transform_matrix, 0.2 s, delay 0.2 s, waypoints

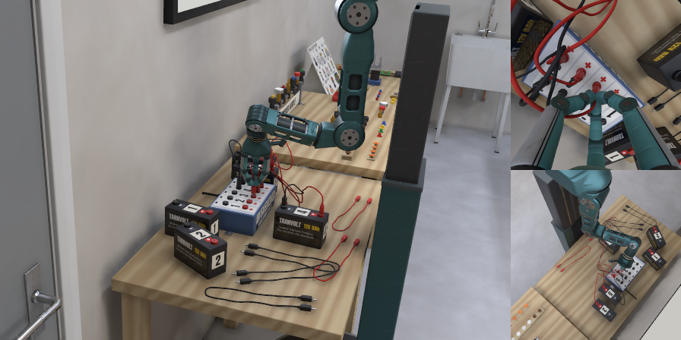R 329 -3 128, 1 0 -100, -23 97 -1, 1, tips 0 -10 153, 7 4 153, -8 4 154. Base. Camera -131 1632 888, 25 -89 -39, -95 -30 6
matrix: -0.972 -0.233 0.008 0.329 -0.233 0.972 -0.005 -0.003 -0.007 -0.007 -1.000 0.128; gripper: 0.001; thumb: 0.000 -0.010 0.153; index: 0.007 0.004 0.153; middle: -0.008 0.004 0.154
base: 0.000 0.000 0.000

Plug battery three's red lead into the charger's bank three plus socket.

matrix: -0.971 -0.238 0.004 0.328 -0.238 0.971 0.001 -0.003 -0.004 0.000 -1.000 0.115; gripper: 0.000; thumb: 0.000 -0.003 0.150; index: -0.003 -0.001 0.148; middle: 0.002 -0.002 0.149
